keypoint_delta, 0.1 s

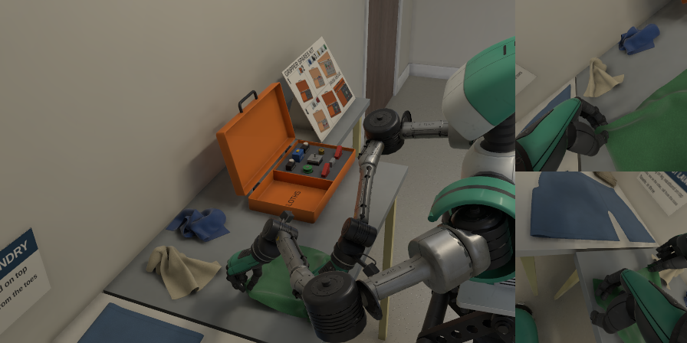R 110 1020 1031, 13 99 3, -96 14 -26, 26, tips 15 26 125, 24 67 125, 7 67 125, -10 40 66, -22 39 60. L -88 987 1100, 2 100 0, 93 -2 -36, 0, tips 16 -42 122, 23 -56 124, 6 -56 124, -10 -43 56, -22 -42 51. Base. Camera 1838, -3 51 86, 100 6 0

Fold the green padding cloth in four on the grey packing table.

R500502500497501499505500502t500500500i501501500m500500500r500500499l500500500 L499510503499501499499501499t501493497i499503499m500503499r500500500l501500500 B500500500
